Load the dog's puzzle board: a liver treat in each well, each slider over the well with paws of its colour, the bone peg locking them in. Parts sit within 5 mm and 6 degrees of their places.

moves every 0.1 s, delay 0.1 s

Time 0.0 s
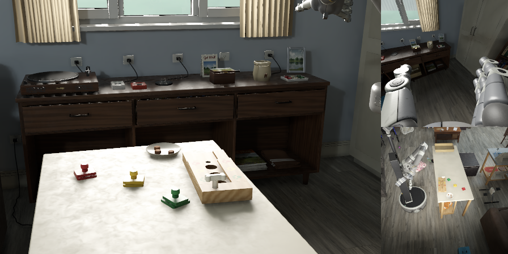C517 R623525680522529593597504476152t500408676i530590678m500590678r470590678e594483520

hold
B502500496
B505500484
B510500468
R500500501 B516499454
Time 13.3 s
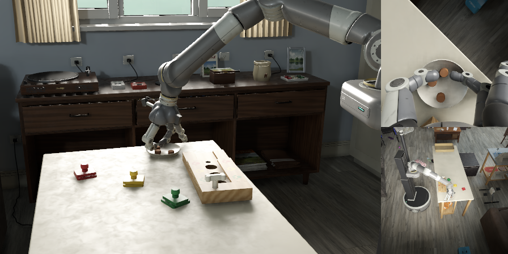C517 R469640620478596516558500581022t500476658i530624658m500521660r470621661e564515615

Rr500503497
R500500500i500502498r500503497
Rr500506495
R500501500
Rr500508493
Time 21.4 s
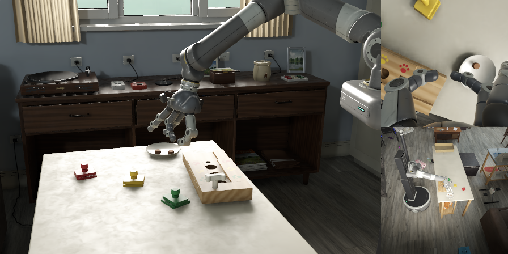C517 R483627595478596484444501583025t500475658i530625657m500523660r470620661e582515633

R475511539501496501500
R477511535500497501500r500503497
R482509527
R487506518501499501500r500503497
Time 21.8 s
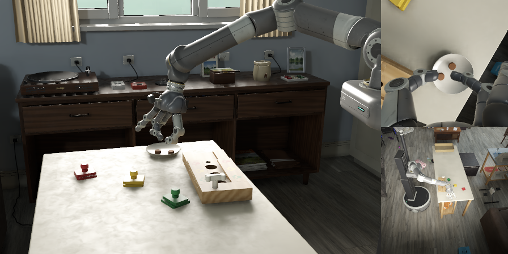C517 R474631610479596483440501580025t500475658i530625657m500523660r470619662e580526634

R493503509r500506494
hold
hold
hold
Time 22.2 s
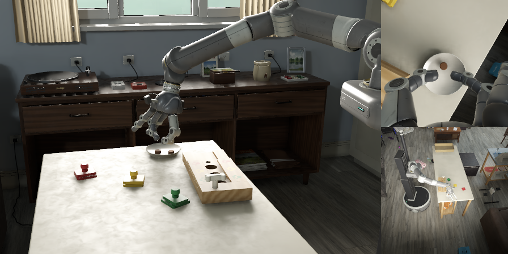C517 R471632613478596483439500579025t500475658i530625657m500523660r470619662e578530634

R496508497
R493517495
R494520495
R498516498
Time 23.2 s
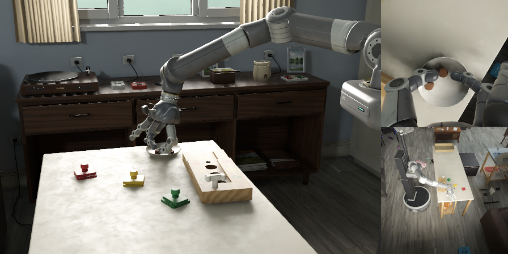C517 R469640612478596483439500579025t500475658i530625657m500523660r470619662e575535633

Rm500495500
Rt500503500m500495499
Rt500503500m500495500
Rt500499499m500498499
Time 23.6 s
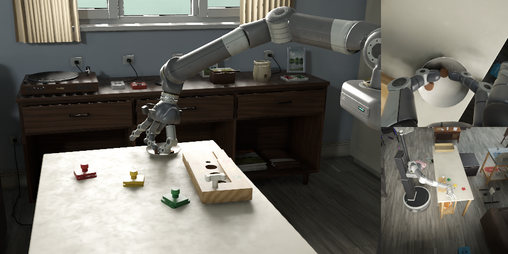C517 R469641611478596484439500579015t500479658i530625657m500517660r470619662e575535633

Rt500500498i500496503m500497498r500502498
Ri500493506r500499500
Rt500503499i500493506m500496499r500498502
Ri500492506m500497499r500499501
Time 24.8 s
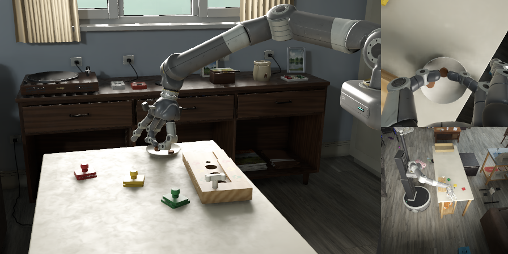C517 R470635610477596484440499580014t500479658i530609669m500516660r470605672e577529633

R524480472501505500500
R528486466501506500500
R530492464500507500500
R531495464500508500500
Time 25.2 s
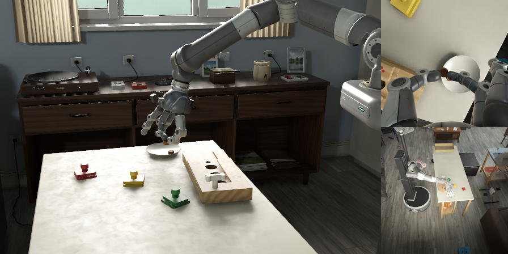C517 R479628599476596487446498584014t500479658i530606670m500516660r470607671e581516632

R531497463500508500500
R531499463500508500500
R531501463500508500500
R531502463501508500500e493471472
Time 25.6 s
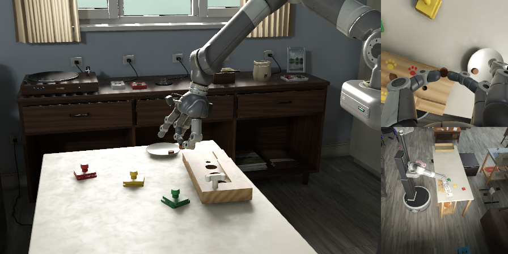C517 R495626581473596491459497591014t500479658i530606670m500516660r470607671e581496621

R530503463501507500500e491475469
R530505464500507499500
R529506466500506499500
R526507469501505500500
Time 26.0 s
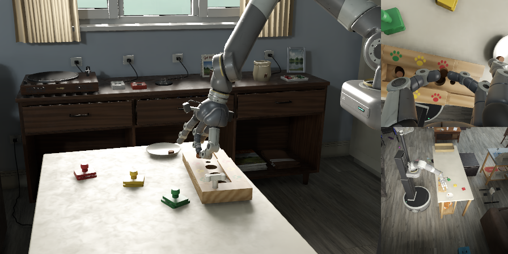C517 R508628565472596495470496595014t500479658i530606670m500516660r470607671e577486607

R521506475500504500500
R515505482e494500492
R508503492e497502498
Re498502499
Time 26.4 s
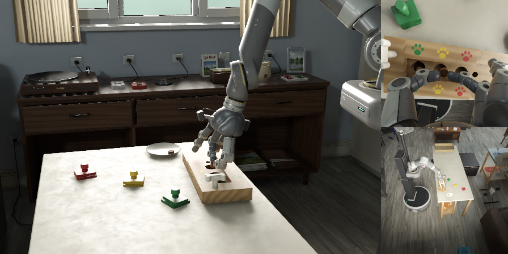C517 R516630555472596497474496596014t500479658i530606670m500516660r470607671e574484602

hold
hold
R500506500
R500511499t500502499i500501500m500498500r500508494
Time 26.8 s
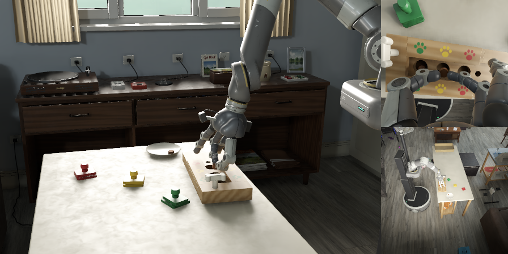C517 R517631555472596497474496596014t500479658i530606670m500516660r470607671e573485602

R499512499i500503498r500509494
R499509500i500505497m500499500r500509493
Ri500506497r500508494
R500502500500501500500t500501499i500505497r500506495
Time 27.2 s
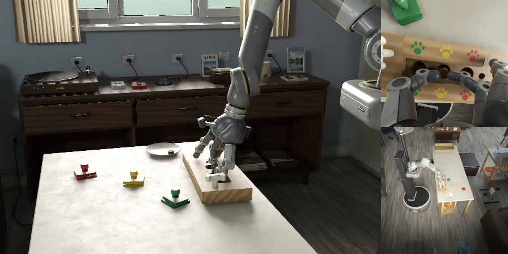C517 R516635555472596497474496596014t500479658i530608669m500516661r470612667e571488602

Ri500504497r500506495
hold
Rr500503498
Ri500499501m500499500r500501499
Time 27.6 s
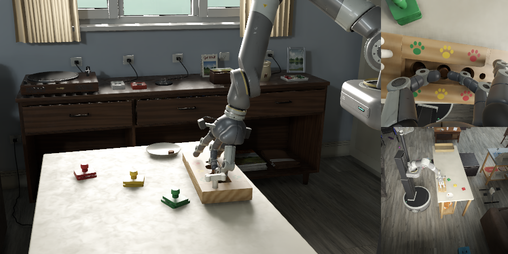C517 R516636555472596498475495597014t500479658i530614665m500517661r470614666e570488602

Rt500499500m500501500r500499500
Rt500498500m500502500r500501500
Rt500496500m500504500r500504497
Rt500495500m500505500r500506495
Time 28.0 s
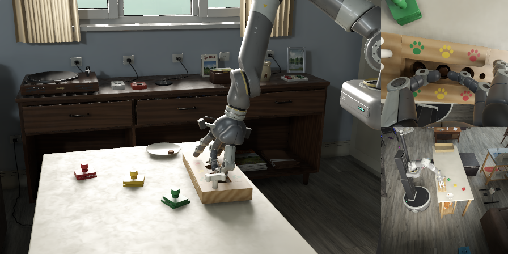C517 R516636555472596497475495597016t500478657i530613666m500518661r470616664e571489602

Rt500497500i500502499m500505500r500499501
Rt500499500i500506495r500501499
Ri500508494m500501499r500503498
Ri500508494r500505496
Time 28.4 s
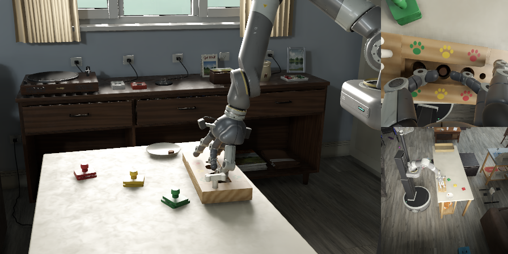C517 R516636555472596497475496597025t500475657i530617664m500523661r470619662e571489602

Ri500506495r500504496
Rr500503497
Ri500502498
Rr500505496
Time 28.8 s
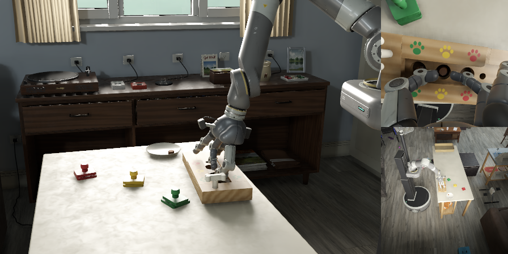C517 R516636555472596497475496597024t500475657i530624658m500523660r470621660e571489602

hold
R500498500r500503497
R500490500t500502500i500499501m500496499r500499500e506492498
R499481503500502499500t500500501i500501500m500499500r500500499e512485496
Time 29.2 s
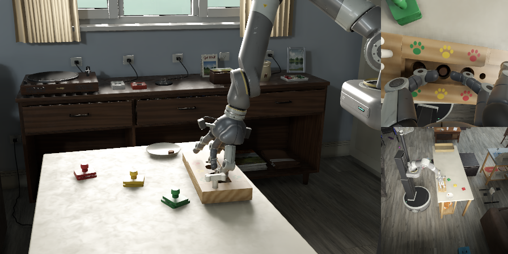C517 R516635555472596497475496597024t500475657i530624657m500522660r470624657e572487602

R492478513500507498500t500503499i500498502m500495498r500498501e514484497
R485479523500512497500t500501500i500500499m500501500r500502499e512489501
R481486528500514496500m500501501r500501500e507498506
R480494529500515495500i500503497e501506509
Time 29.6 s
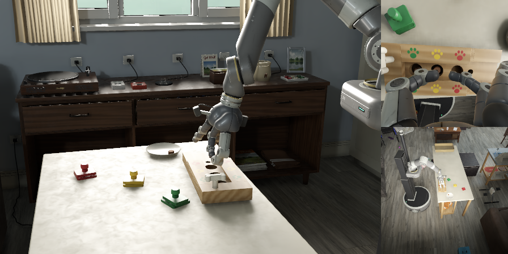C517 R512626562475597501488496599020t500477657i530622660m500520659r470625657e577482602

R481498528500516495500i500503497e497510509
R482500527499517496500i500503497
R483501526499516496500i500503497
R483502525499516496500i500503497
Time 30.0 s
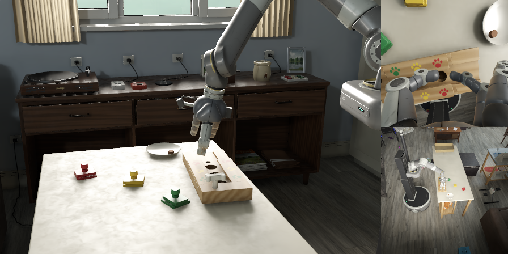C517 R504625575483598505513498599021t500477658i530619662m500521660r470625657e575487606

R483503525499516496500i500503497
R484504525499516496500i500503497
R483504526498516496500i500506494
R483505526498516496500
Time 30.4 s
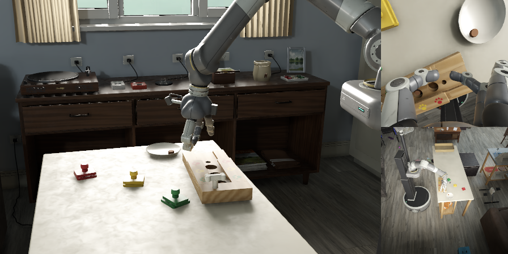C517 R498626584490599506534498594021t500477658i530618663m500521660r470625657e573492608

R483506528498516497500
R481506529498516497500
R481507530497514497500
R481508529497513498500
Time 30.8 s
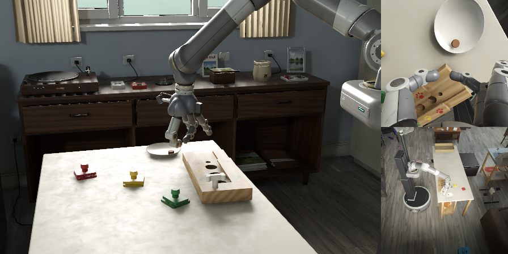C517 R489629598498600503558499581021t500477658i530619662m500521660r470625657e568503613

R484507525498510499500e495524511
R488506518499506500500e498522512
R494504511500503500500e499513507
Re500503502
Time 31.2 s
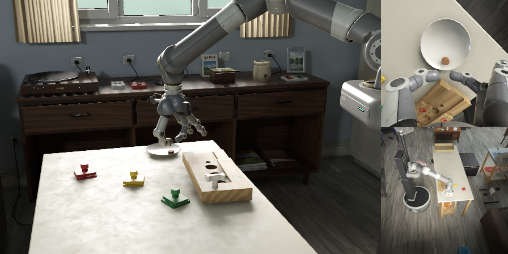C517 R483632607500600500568500573021t500477658i530619662m500521660r470625657e567511617

hold
hold
R497508503
R495517505
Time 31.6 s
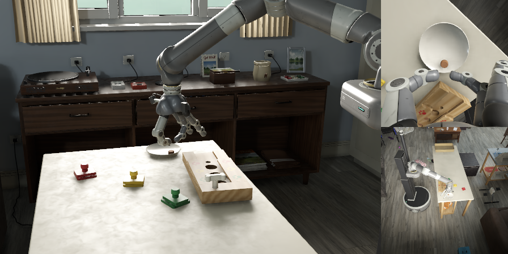C517 R482632609500600500569500573021t500477658i530619662m500521660r470625657e566513617

R496520504
R498516501
R500508500
R501503500
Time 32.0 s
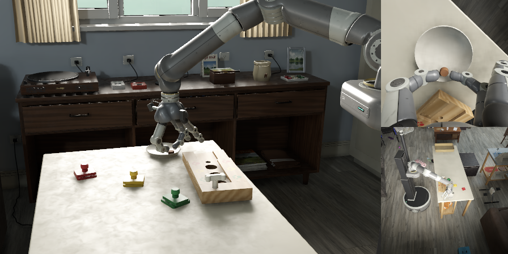C517 R481640610500600500569500573021t500477658i530619662m500521660r470625657e564518617

hold
hold
Rt500504500m500496500
Rt500505500m500495500
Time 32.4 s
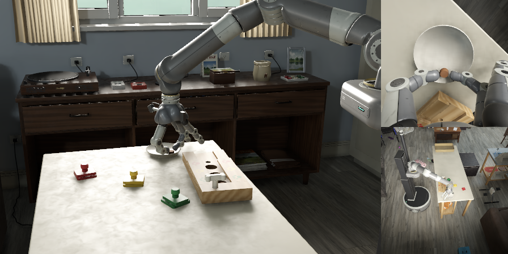C517 R481640610500600500569500573021t500477658i530619662m500521660r470625657e564518617

Rm500495500
Rt500504500m500495500
Rt500499500m500498499
Rt500501498i500503498m500496497r500496503
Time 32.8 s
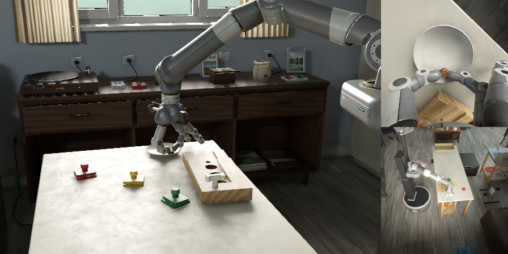C517 R481640610500600500569500573014t500480658i530619662m500517661r470625657e564518617

Rt500501498i500499500m500496497r500493506
Rt500503499i500497502m500495498r500493506
Rt500503499i500495504r500492506
Ri500492506m500496499r500493506
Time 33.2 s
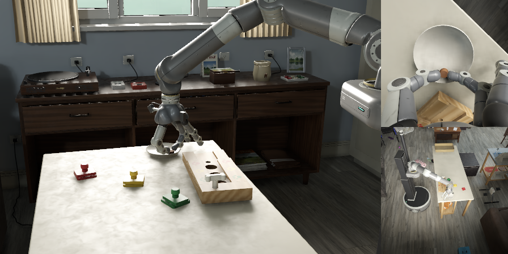C517 R481640610500600500569500573014t500479658i530617663m500516660r470618663e564518617

Rr500494504
R500498500i500496503r500495503
R500490499i500497502r500498501
R503480497500498500500i500498501r500496502
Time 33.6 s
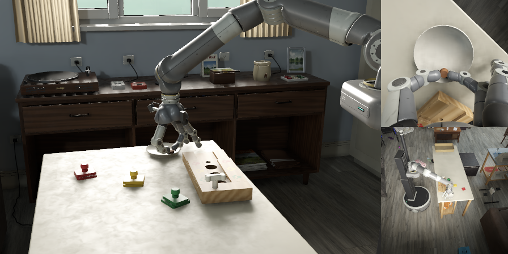C517 R481640610500600500569500573013t500480658i530611668m500516660r470610668e564518617

R511474487501493500500i500499500r500496502
R519474477501489499500i500499500r500496502
R524479469501486499500i500497501
R527486467501483499500
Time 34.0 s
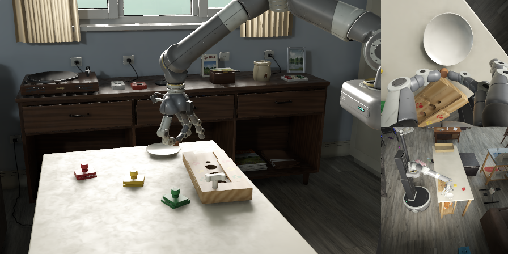C517 R488628601500600502557499582013t500480658i530607670m500516660r470605671e570505616

R527492467500482499500
R527496467500483498500
R526499467501483498500
R527502467501483499500
